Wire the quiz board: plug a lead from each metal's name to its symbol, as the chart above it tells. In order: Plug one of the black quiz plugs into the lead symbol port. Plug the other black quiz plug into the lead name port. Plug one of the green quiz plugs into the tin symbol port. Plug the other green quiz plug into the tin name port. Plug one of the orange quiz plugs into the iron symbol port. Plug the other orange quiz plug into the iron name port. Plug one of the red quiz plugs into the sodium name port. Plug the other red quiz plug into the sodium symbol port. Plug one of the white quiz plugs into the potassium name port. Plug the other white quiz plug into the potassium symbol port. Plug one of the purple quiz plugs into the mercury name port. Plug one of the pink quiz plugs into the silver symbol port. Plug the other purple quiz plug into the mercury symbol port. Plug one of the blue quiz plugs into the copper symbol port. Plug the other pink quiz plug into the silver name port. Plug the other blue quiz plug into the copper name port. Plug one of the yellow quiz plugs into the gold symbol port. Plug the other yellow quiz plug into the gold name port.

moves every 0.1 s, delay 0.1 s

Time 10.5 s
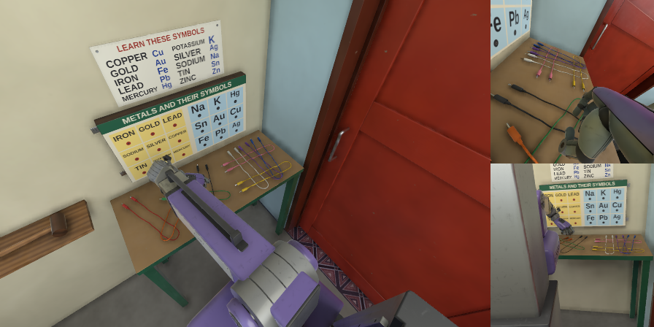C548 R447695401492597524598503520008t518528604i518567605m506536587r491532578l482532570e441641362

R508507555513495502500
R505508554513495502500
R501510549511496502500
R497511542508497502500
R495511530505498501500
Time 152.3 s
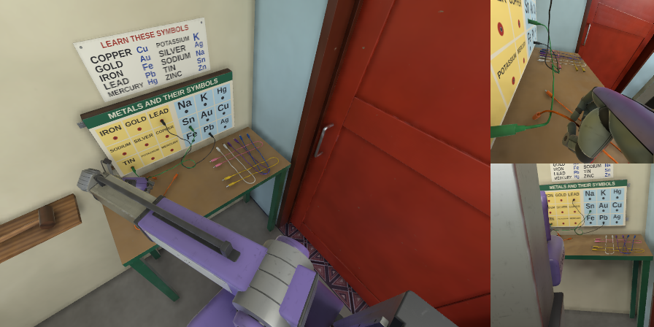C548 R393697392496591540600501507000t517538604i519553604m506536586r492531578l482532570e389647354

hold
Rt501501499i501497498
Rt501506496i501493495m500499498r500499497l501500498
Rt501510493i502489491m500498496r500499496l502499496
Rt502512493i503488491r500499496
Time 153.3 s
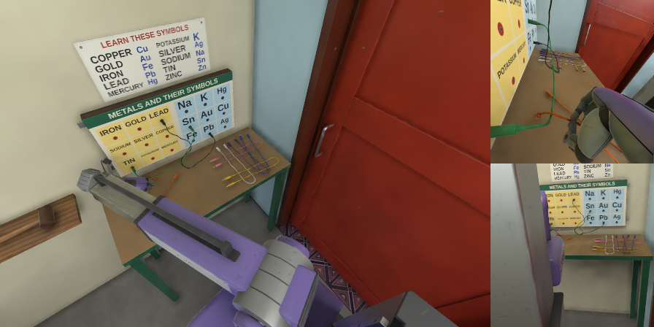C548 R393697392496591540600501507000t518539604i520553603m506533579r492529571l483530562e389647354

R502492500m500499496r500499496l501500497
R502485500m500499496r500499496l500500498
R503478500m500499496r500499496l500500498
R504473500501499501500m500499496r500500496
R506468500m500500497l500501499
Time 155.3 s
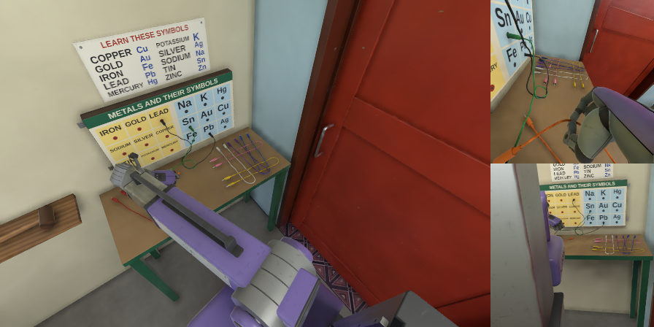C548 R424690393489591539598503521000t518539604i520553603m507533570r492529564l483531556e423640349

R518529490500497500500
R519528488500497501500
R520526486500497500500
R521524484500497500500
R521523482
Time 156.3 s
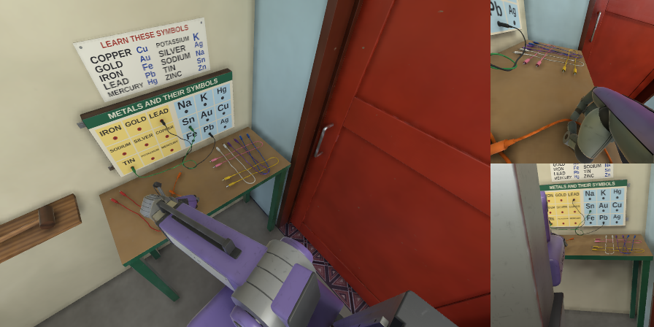C548 R441713379486591539596503528000t518539604i520553603m507533570r492529564l483531556e442658335

R508506493t501507496i502494495m500500503r499500502l501500503
Rt500499499i499504499m500501505r499501506l501499507
Rt500492501i498512501m500503514r499502512l499501509
Rt500490502i498513502m500502509l499501511
Rr500501507
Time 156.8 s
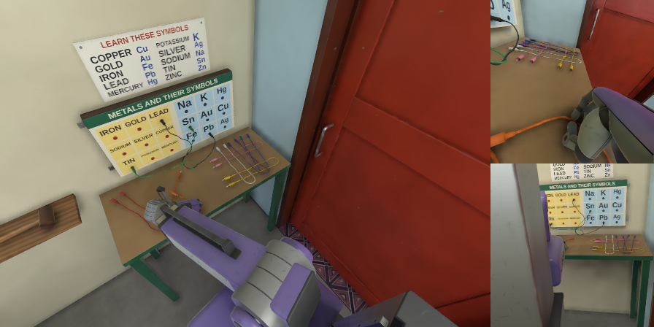C548 R443715377486591538596503527000t518533604i518562604m507535581r491530574l482531565e443659333

Rt500497500i499504501m500501503r500501504l500501506
Rl500501502
R500498501t500499499i500502501m500501503l500501502
R498488503m499501503
R496478506500499500500t500498500
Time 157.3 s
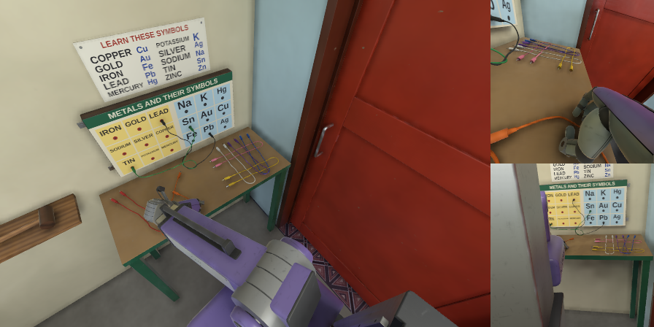C548 R443713378486591538596503527007t518529604i518567605m507536585r491531578l482532570e443658334

R490479507500494500500m500501502
R485487507501488500500
R481493507501485500500m500500501
R480494506501484500500
R480493506500484500500
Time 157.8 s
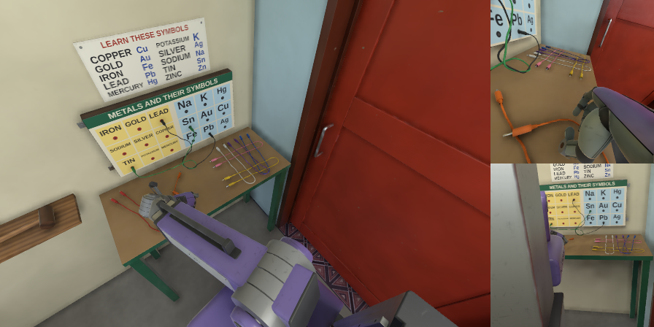C548 R435707381480591536590503544009t518528604i518568606m506536587r491532579l482532571e441653334

R481493506500484500500
R481493507501484500500
R483494506501485500500
R489495504501490500500
hold
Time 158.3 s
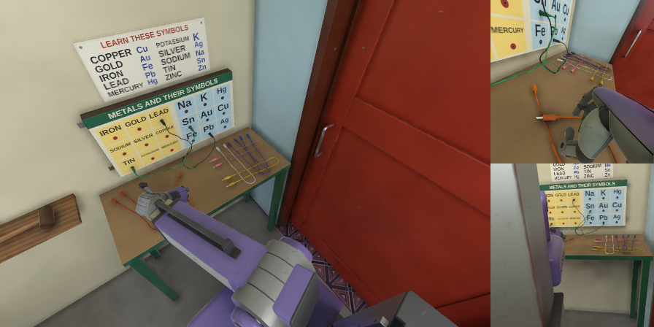C548 R426704383473591530577502564009t518528604i518568606m506536587r491532579l482532571e440651334

R500499500
hold
hold
R498505511500494503500
R495511521501487506500
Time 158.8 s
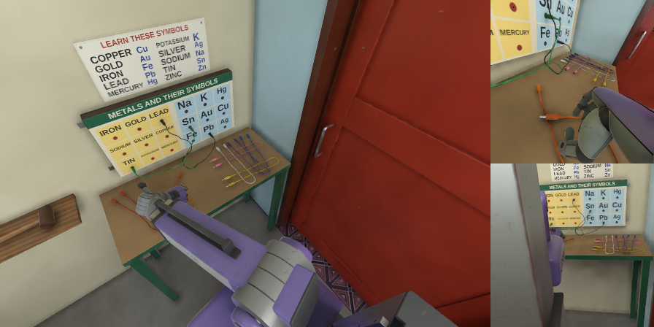C548 R426704384471591530575502566009t518528604i518568606m506536587r491532579l482532571e441652334

R493515528502483508500
R494515526502484508500
R496515518501489506500
R499514508
R501514501
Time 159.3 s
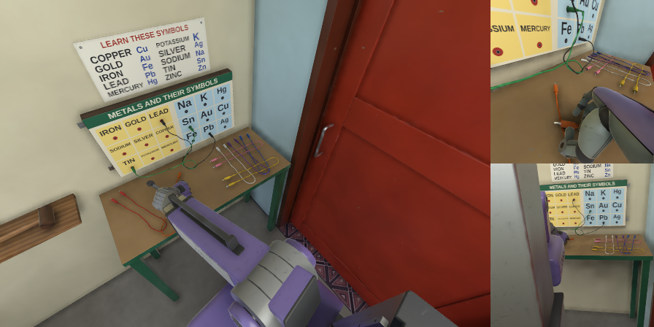C548 R415713393457587524560508579009t518528604i518568606m506536587r491532579l482532571e439660341

R501513499
R500511500
R500510500
Rt500504500i500498501
R500508499t500505500i499498502
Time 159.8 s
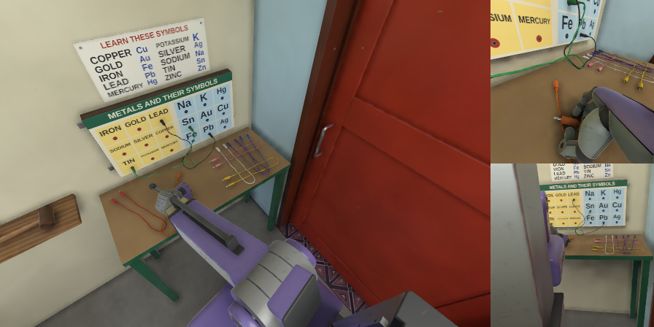C548 R421714394456587524559507581008t518528604i519566603m506536587r491531578l482532571e446660342

hold
Ri499498502
Rt499504500i500498502
Ri500498502
Rt499504500i500497502
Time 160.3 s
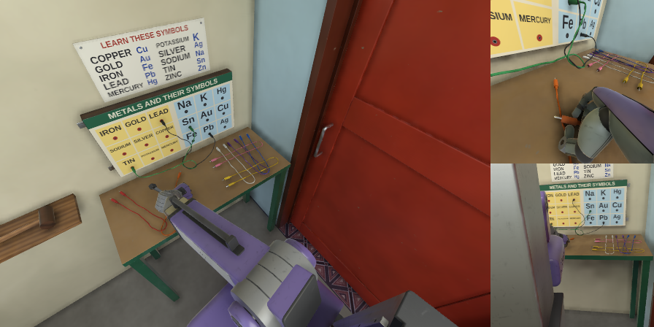C548 R418719397457587525560507580002t519531605i519561603m506536587r491532579l482532571e442665345

Rt498505499i499497501
Ri500497501
Rt498505500i500499501
Rt498502499i500499500r500500499l501500500
Rt499506497i501495498m500499496r500499496l501499497
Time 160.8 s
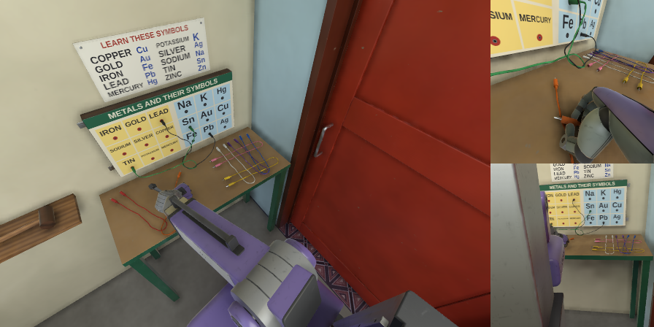C548 R418719397457587524560507580000t519534604i519558603m506536587r491532579l482532571e442665345

Rt499509495i501492496m500498496l502499496
Rt499509495m500498496r501499496
Rt499509495i501492496m500498496r501499496l502499496
Rm500498496r501499496l501499496
Rm500499496r501499496
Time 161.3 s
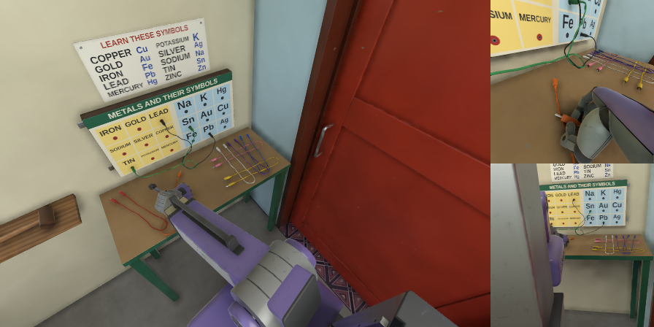C548 R418719397458587524560507580000t520536604i519557602m506534581r491531576l484531565e442665345

Rt499509495m501499496r501499496l501499496
Rm501499496r501499496l501500496
R499506500m500499496r500499496
R499504500m500499496r500499496l500500498
R499500501m500499496r500499496l500500498
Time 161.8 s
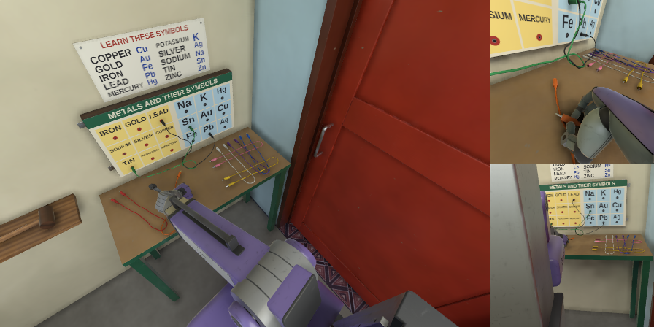C548 R418719397457587524560507580000t520536604i519557602m507532575r491530571l484530560e442665345

R499497501
R499493501i502491496m500500497r500499496
R500489500t499507496i501492496r500500496l500501499
R501486500t499504497i501494497m500501498r500500496
R502484500501500501500i500495498r500500496
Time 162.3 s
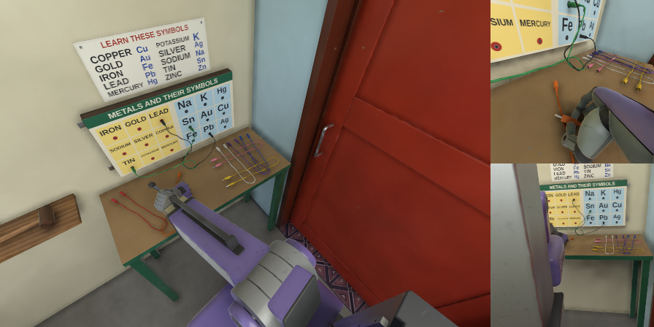C548 R423712394456587524559508580000t519536604i519558604m507532571r491529567l484531557e448658342

R504482501501501502500m500501500l500500502
R508481501498504504500t499504497m500500501
R512481502494506504500m500500502
R515483503491507505500
R515486504490507505500
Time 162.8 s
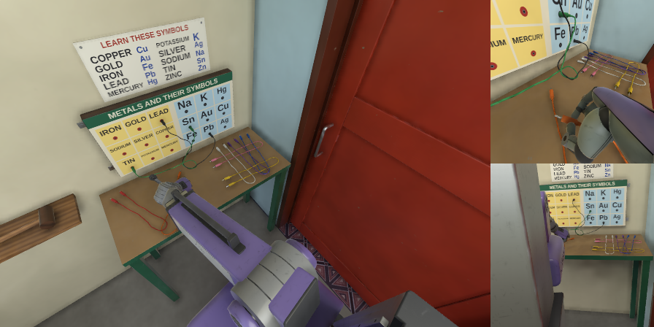C548 R426703394453586522564515576000t518536604i519558604m507532572r492529566l484531557e451650343

R516489504489508505500
R517490504489508505500
R519491505489507505500
R519491506488507505500
R520492506488507506500
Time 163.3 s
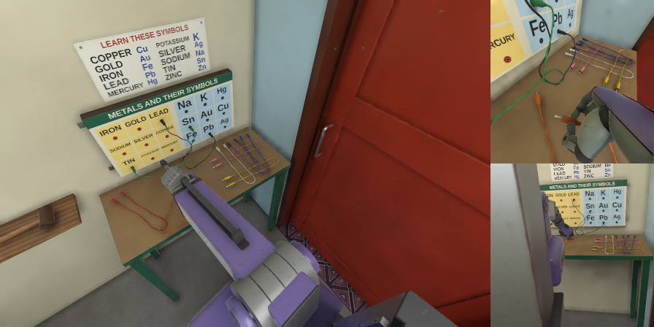C548 R427700396448585513571534561000t518536604i519558604m507532572r492529566l484531557e450644350

R520493507488506507500
R520493507488506507500
R520493508488506507500
R520494509489506508500
R520495510489505508500
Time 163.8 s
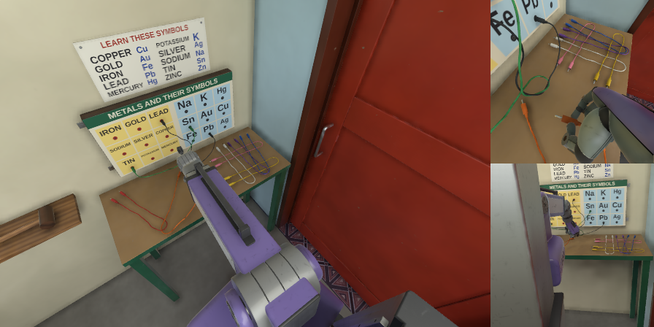C548 R436697399439579503571553545000t518536604i519558604m507532572r492529566l484531557e460639360

R519495511489504509500
R518495512489504509500
R517496513489504510500
R516496515490503511500
R514496516490502511500t500503498i501494496l500500502
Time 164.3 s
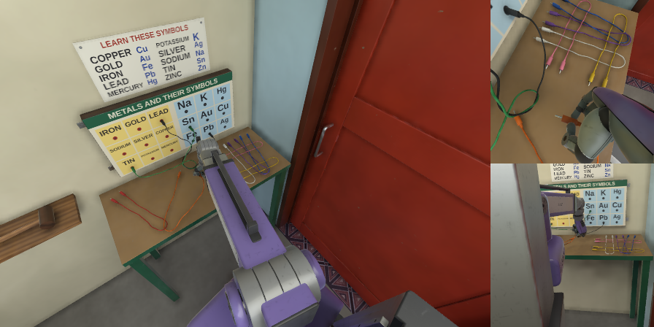C548 R444694404427568494564571529000t518536604i519558604m507532572r492529566l484531557e472637372

R512496517491502511500
R510497518491501512500
R508497520492501513500
R505498525492500513500
R502497529493499512500t500504498
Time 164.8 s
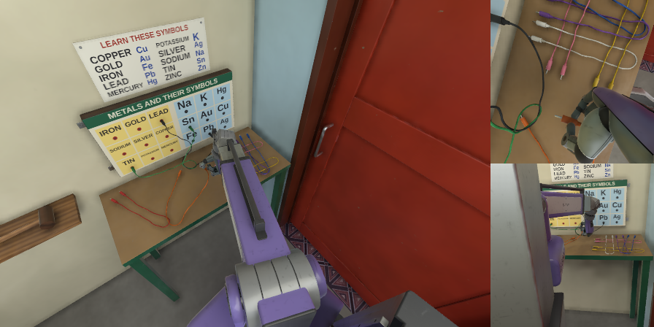C548 R448692413414550487548586517000t518536605i519558604m507532572r492529566l483531558e483639387

R497498533496499508500
R493498535499499505500t500505497m500500499l501500501
R489498534t500506496i501493496r500500497l501500500
R487498534501499501500t500507496m500500498
R484499532501498500500t500508496i502492495
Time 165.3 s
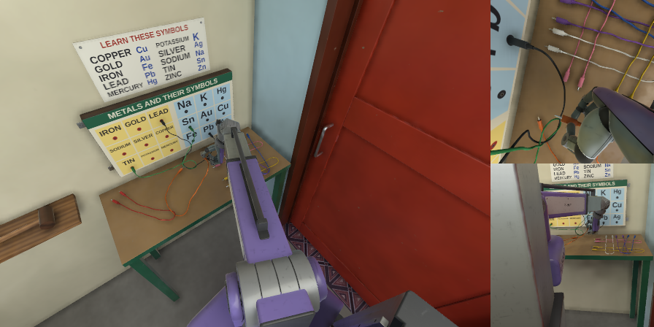C548 R444691429411542484540590515000t518536605i519557604m507532571r492529565l483531557e483641405

R482499531502498500500t500509495i502491494
R483499528
R486499523501499501500i501492496
R489499518t501509494i502491495
R492499513
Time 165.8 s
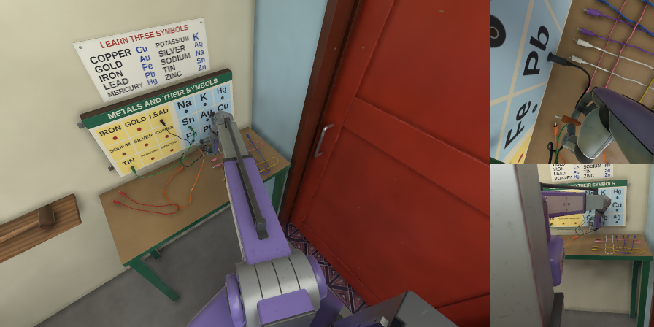C548 R437691442411542482539590517000t518536605i519557603m507532570r492529565l483531557e477642418

R495498506501500500500t500507496i501493496m500500499
Rt500504497i499495497
R500499499m500500501
Rm500500502l500500502
Rr500501499
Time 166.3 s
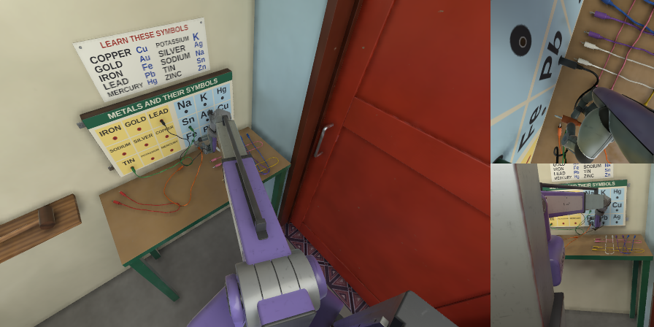C548 R435691444411542482539590518000t518536605i520557604m507532571r492529565l483531557e475642420

R500499501500501500500t500506496i501493496
R497498504499502499500t500507496r500500498l501500501
R494498506498504498500m500500499
R493498507498505498500l501500500
R494499506498504498500
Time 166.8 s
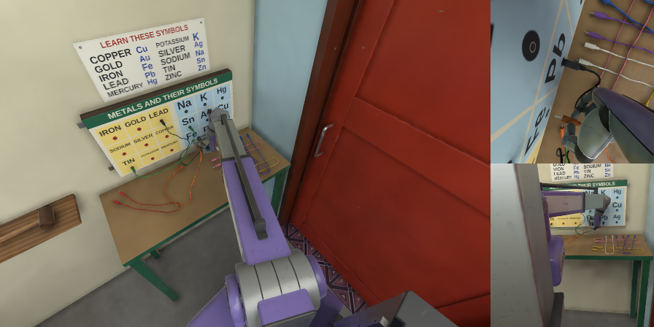C548 R433691446411544485542590514000t518536605i519557603m507532571r492529565l483531557e473641422

R496499505m500500499
R497499504
R497499504
R498499503
hold
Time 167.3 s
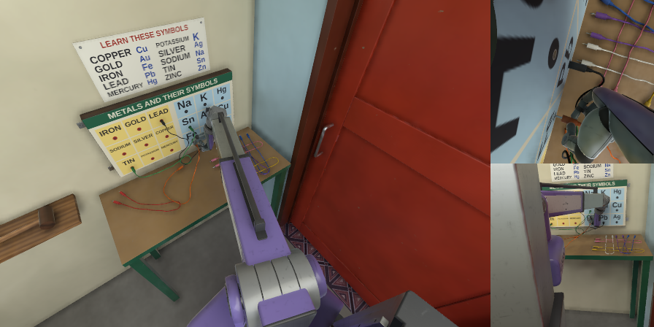C548 R432691448411544486543589512000t518536605i519557603m507532570r492529565l483531557e471641424

R500499500
hold
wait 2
R500499500502503500500
R501499501503507500500
R501498500504509500500
